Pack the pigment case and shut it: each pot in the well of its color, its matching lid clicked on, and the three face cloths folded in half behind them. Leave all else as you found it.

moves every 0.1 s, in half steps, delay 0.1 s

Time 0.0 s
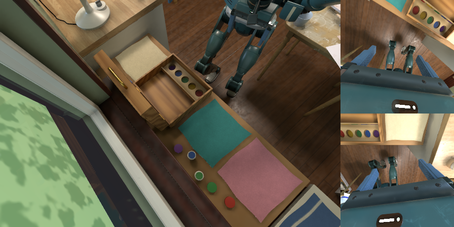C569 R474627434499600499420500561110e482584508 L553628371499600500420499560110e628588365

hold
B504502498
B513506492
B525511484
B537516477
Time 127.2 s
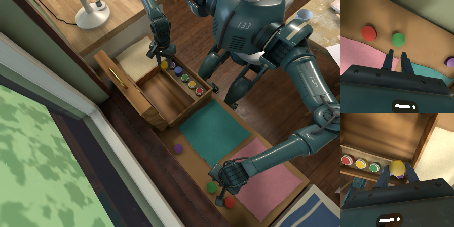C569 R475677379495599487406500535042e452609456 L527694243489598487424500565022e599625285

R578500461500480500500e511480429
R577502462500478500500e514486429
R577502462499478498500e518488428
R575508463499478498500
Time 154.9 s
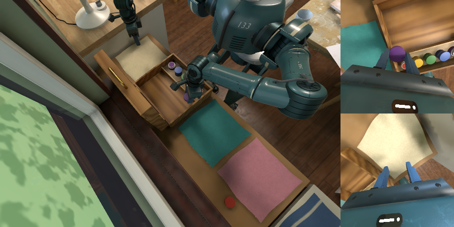C569 R437671419500600500483500599047e460619490 L499677337483599497482500598042e571606296

L470500583501516502500e439490539
L471500585500516500500e439492542
L470500586500516500500e438496544
L470500583501516502500e442498546
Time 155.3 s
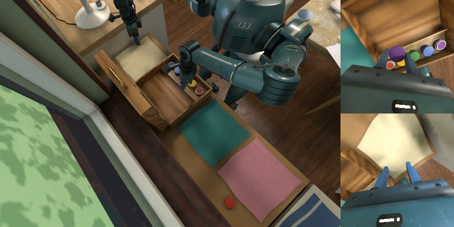C569 R438671419500600500483500599047e460619490 L493677356483599499495500600042e557603305

L470500583501518502500
L470500583500518500500
L470500583500516500500
L470502583501516502500
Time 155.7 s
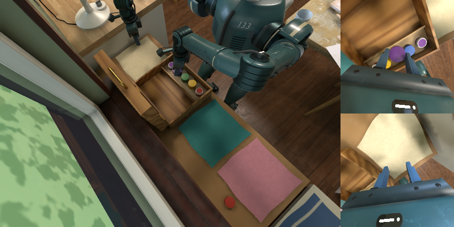C569 R437671419500600500483500599047e460619490 L487677375483599501508500600042e544604316

L472506582501516502500
L476522571500512500500
L481538557500508500500e465516549
L486542538
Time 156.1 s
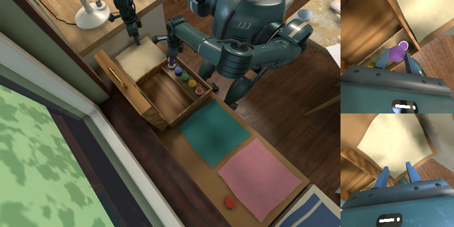C569 R437671419500600500483500599047e460619490 L481680391484599503518500598042e534607328

L491536524
L497522512
hold
hold
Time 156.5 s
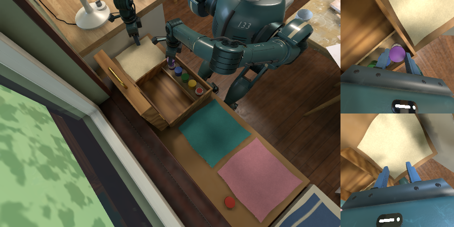C569 R437671419500600500483500599047e460619490 L480687396483598503518500598042e529610334

hold
L499508498
L500518497
L502522499
L500520500
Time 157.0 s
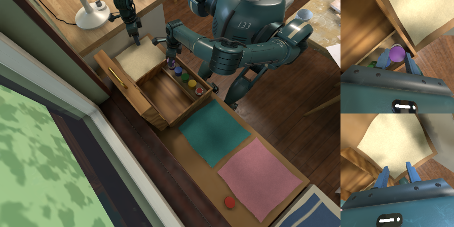C569 R437671419500600500483500599047e460619490 L480689396483599503518500598042e529611334

L498518501
L500516500
L500512500
L500510500
